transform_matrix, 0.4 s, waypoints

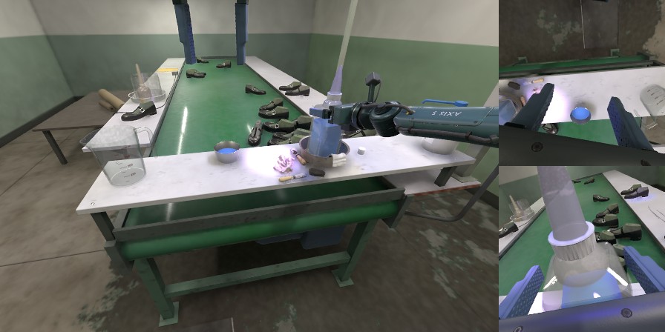R 769 -187 160, 91 36 -21, 37 -93 0, 101. L 474 87 337, 0 0 -100, 4 100 0, 68. Camera 117 7 376, 83 6 -56, 8 -100 0
right matrix: 0.199 0.371 0.907 0.769 0.078 -0.929 0.362 -0.187 0.977 -0.001 -0.214 0.160; gripper: 0.101
left matrix: -0.999 0.043 0.004 0.474 0.043 0.999 -0.001 0.087 -0.004 -0.001 -1.000 0.337; gripper: 0.068

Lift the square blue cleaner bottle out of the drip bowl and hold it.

right matrix: 0.199 0.371 0.907 0.769 0.078 -0.929 0.362 -0.188 0.977 -0.002 -0.213 0.106
left matrix: -0.999 0.043 0.003 0.474 0.043 0.999 0.000 0.087 -0.003 0.000 -1.000 0.337
